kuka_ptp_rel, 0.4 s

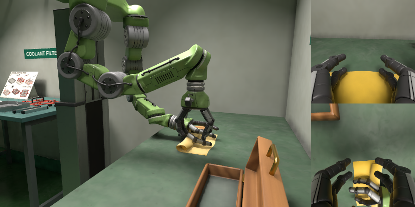R joints -4 -26 80 60 119 149 -52, 459 -172 82, 0 0 -100, -100 9 0, 55, tips 18 -36 147, 18 35 147, -18 35 147, -18 -35 147. L joints -48 -31 39 76 89 49 -17, 507 -27 35, 97 -9 -22, -10 -100 0, 80, tips 18 48 147, 18 -48 147, -18 -48 147, -18 48 147. Torso joints 731. Base. Camera 566 -895 311, -32 93 -17, 95 33 0

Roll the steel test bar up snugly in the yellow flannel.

R: PTP_REL {A1 0.00, A2 -0.24, A3 0.08, A4 0.21, A5 0.00, A6 0.00, A7 0.00}
R: GRIP(55.4)
L: PTP_REL {A1 -5.31, A2 -7.41, A3 4.18, A4 6.59, A5 0.79, A6 6.91, A7 -5.25}
L: GRIP(80.3)
L: SET_ring({ring_x 0.0, ring_y 0.3, ring_z -1.2})
